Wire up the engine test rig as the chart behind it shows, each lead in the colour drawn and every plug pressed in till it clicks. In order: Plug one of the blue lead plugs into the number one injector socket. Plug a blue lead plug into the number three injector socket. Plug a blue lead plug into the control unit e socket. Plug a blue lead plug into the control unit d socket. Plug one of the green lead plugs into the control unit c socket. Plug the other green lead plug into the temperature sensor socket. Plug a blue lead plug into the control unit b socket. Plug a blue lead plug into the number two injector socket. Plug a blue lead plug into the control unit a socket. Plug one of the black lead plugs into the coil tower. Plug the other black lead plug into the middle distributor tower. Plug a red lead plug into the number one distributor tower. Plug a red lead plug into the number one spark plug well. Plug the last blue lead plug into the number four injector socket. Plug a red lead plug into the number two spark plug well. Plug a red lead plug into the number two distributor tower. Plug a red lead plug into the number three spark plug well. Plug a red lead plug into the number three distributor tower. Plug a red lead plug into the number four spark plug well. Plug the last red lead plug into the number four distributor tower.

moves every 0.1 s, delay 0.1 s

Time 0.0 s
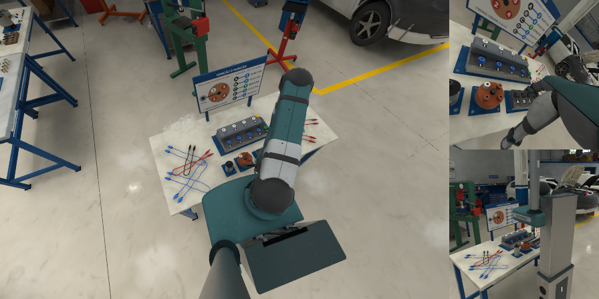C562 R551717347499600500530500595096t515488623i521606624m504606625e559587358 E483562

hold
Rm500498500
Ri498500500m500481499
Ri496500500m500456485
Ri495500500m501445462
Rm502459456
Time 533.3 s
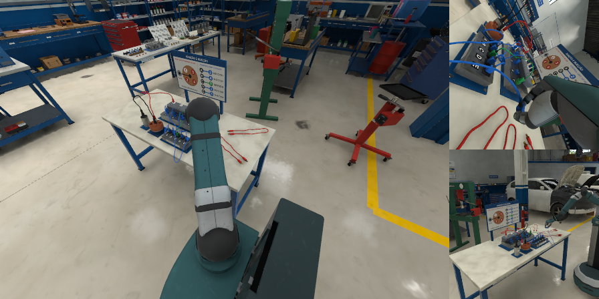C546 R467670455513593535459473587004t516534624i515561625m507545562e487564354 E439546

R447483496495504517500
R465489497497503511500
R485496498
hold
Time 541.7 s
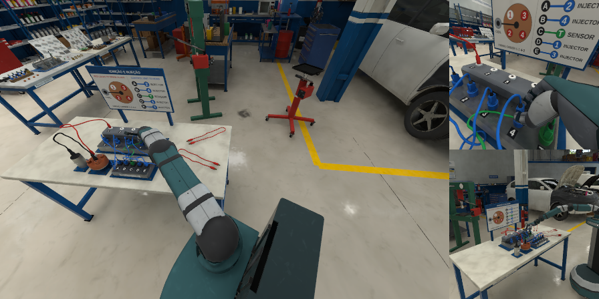C546 R363676449444583503496494600005t515533624i516561625m507545562e446605354 E439546

R500504500499500500500
R499503501497500498500
R499503502496500497500t502514496i503486495
R499504500500498498500t502516495i503483494
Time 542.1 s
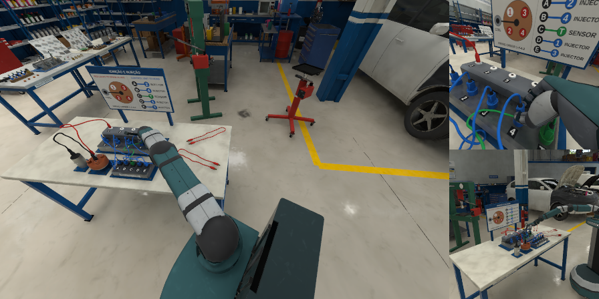C546 R362677450445583501496497600005t515533624i515561626m507545562e446607354 E439546

R501504498505497500500t502519494i504480493
R503504497506500504500t501522492i503478491
R504505498502504508500t502524491i504476490
R503506500496506507500t502526489i504473488
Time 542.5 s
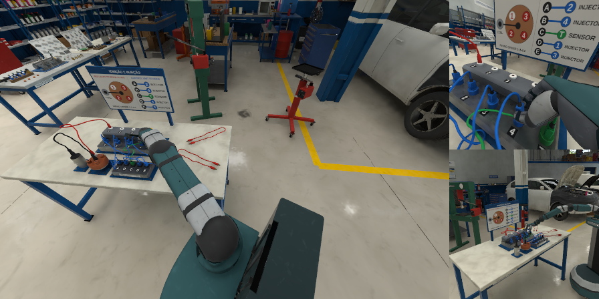C546 R363677449441581505497491600004t516534624i515561625m507545562e446604354 E439546

R502506502492506503500
R500506502494503500500t502526489
R500506501499499498500
hold
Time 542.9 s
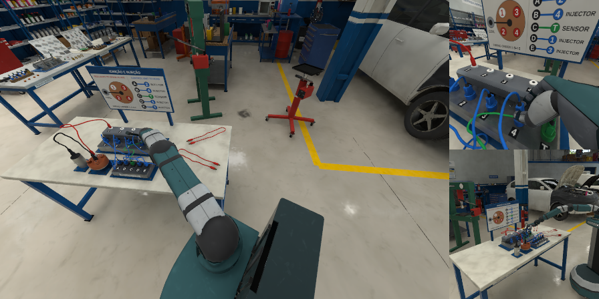C546 R363677450440580503501497600004t517534624i516561625m507545562e446606354 E439546

hold
hold
R500501500
R500497500
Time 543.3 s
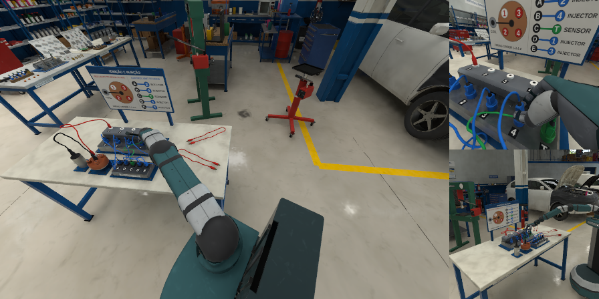C546 R363677450440580503501496600004t517534624i516561626m507545562e446606354 E439546

R499496500
R499496500t502524491i504475490
R499499499t501516495i502482494
R499502500500499499500t501512496i502486495
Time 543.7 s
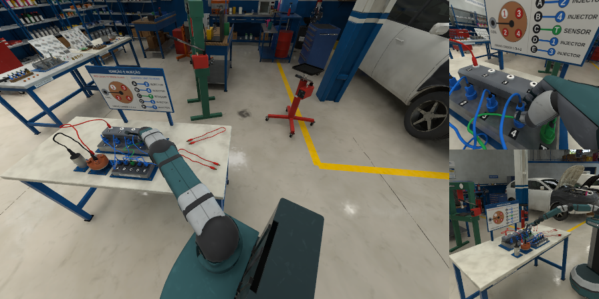C546 R363676449440580503501497600004t515534624i516561626m507545562e446605354 E439546

R499504500501498498500
R499503500502496496500
R498502500500497495500
R498502501497498496500
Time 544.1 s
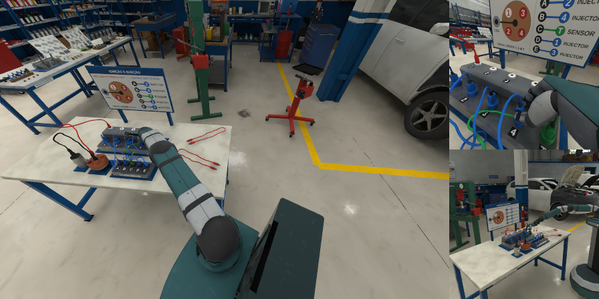C546 R362677449444583501496496600005t515533624i516561626m507545562e446608354 E439546

R499502500500498498500
R501503498505497500500t502517495i502484495
R502503497506500504500t501520493i502481493
R503504498503504508500t502522493i503478492
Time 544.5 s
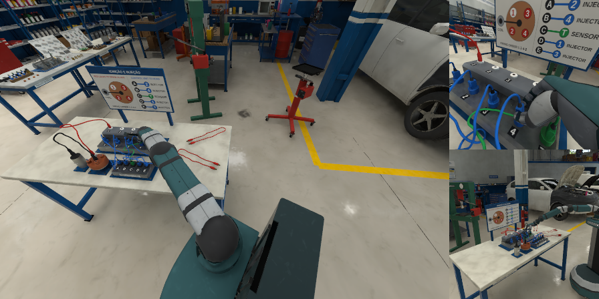C546 R362677449445584503494493600004t516533624i516561626m507545562e446608354 E439546

R503505500497506507500t502524491i504475490
R502505502492506503500t503526489i505473488
R501505502494503500500t503528488i504472487
R500505501498500498500
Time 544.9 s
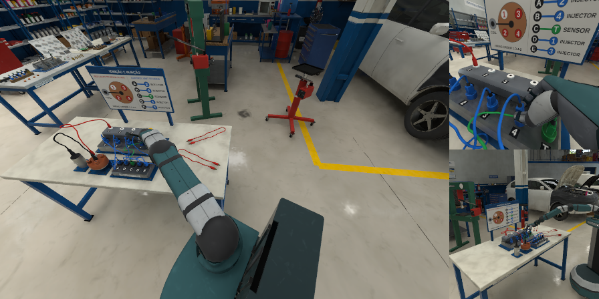C546 R362678450439579503502497600004t515534624i516560626m507545562e446606354 E439546

hold
R500505500500499499500
hold
hold
R501506500498504504500
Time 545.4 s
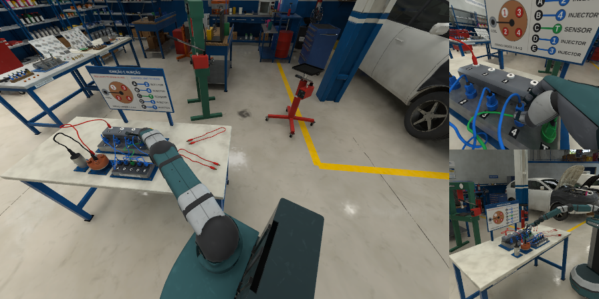C546 R362678450440580503500497600004t516534624i517560626m507545562e446606354 E439546

R502506500496507508500
R502506501494506504500
R500506502494502499500
R499505501500499498500
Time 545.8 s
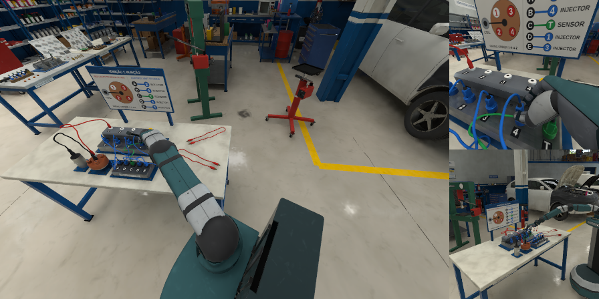C546 R363678450436577503507502600004t516534624i517560626m507545562e446607354 E439546

R500504499505497500500
R502505498506499504500
R503506498503503507500
R502505500497505506500
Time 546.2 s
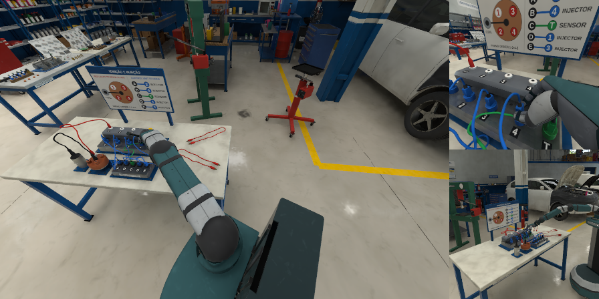C546 R363679450435576505505498600004t516534624i516560626m507545562e446605354 E439546

R501505502493505503500
R500505501496502499500
R499505500500498497500
hold
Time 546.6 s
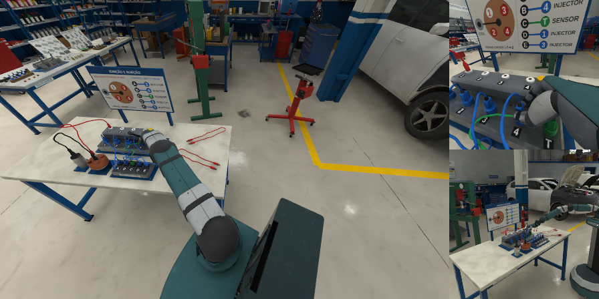C546 R363679450432574505510502599004t516534624i517560626m507545562e446605354 E439546

hold
hold
R500506500t503531486i505469485
R501507499t503532485
R501508499
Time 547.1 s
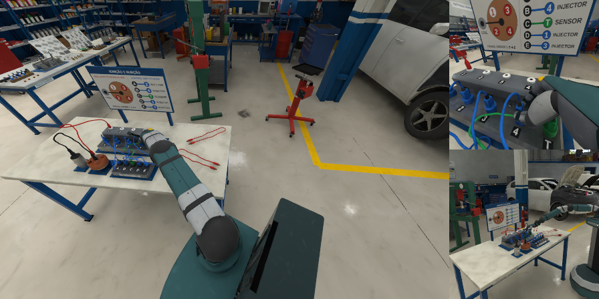C546 R363679450433574505509501600004t516534624i516560626m507545562e446606354 E439546

R500510499i506468484
R500512499
R501514499
R501515499499500499500
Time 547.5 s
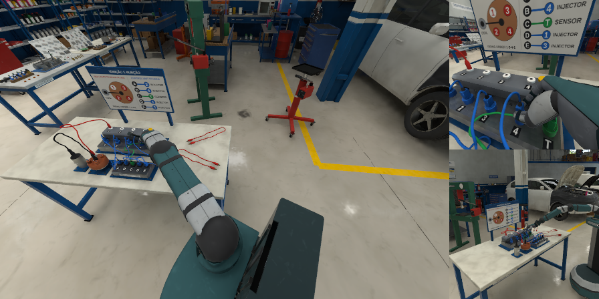C546 R363679450433574505509500600003t517534624i516560626m507545562e446606355 E439546

R501517499
R501518499
R501518499
hold
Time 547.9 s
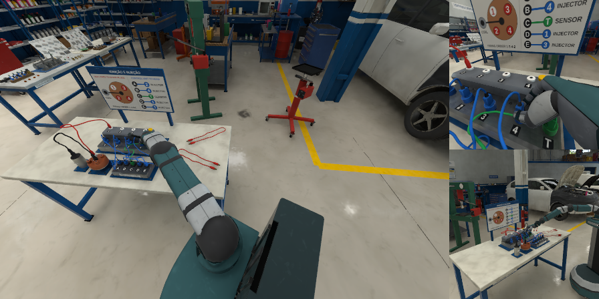C546 R363681450433574506508500600003t518534624i516560625m507545562e446607355 E439546

hold
hold
R500508499499500500500t500529488i505471487m500500502
R500501500500500500500t499515495i503484494m500498504
R500500500t498499499i500500499m500497507
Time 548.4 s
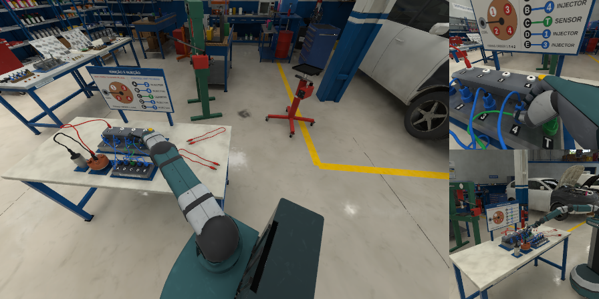C546 R363680450433574506508500600004t518534624i516560626m507545563e446606355 E439546

Rt498494500i499506500m499499510
Rt497493500i498506500m499501509
Rt497494500i498506500
R501498501m500502506
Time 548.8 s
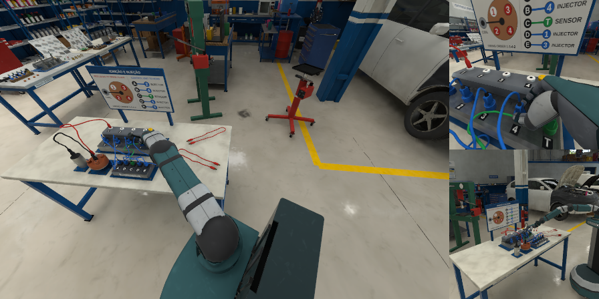C546 R364680450433574506508500600011t515528624i515565626m506542571e447605355 E439546

R502493502t500499500
R507480502500501501500t500501500
R511465502500502501500t501501500m499503504
R511456500i501500500m499504504
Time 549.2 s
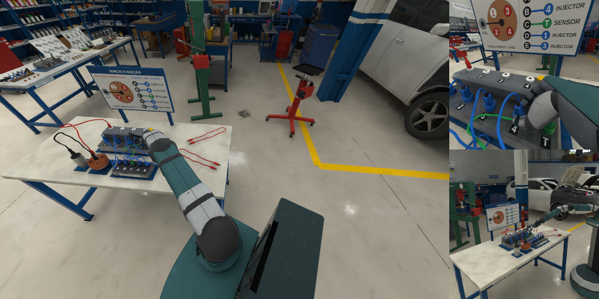C546 R365678450433574506509500600013t514526624i515568625m507541574e448602354 E439546

R506461496i501498500m500501500
R502475497m500500498
hold
R499499500m500499498
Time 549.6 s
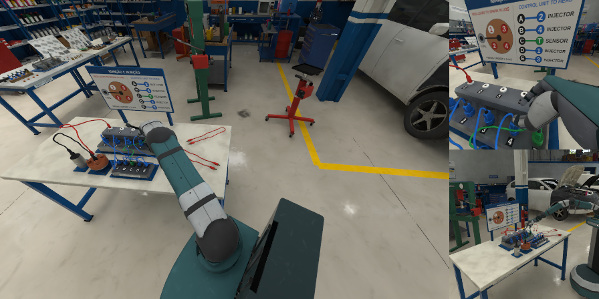C546 R368663449433574507510500599014t515527624i516567625m506544576e450588352 E439546

R499500499
R504498498500500499500
R526492494501500497500
R549486489502501495500
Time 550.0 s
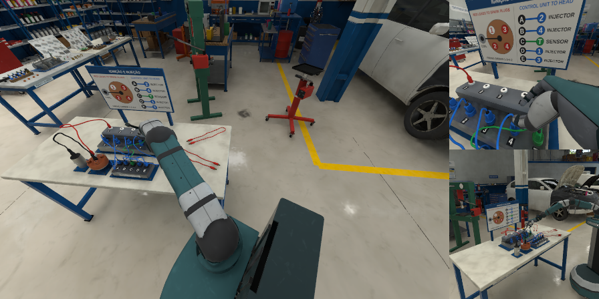C546 R369662449433574507510500599013t515527624i516566625m506544575e450588352 E439546

R563488485502501493500
R567497484501501492500
R567504484501502492500
R568506484501502492500
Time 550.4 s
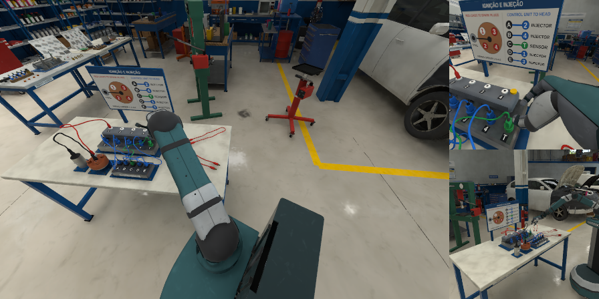C546 R392659444440579510511496599013t515527624i516566625m506543575e460569348 E439546

R568507483501502492500
R568508484500503492500
R568508484500503492500
R568507485500503492500
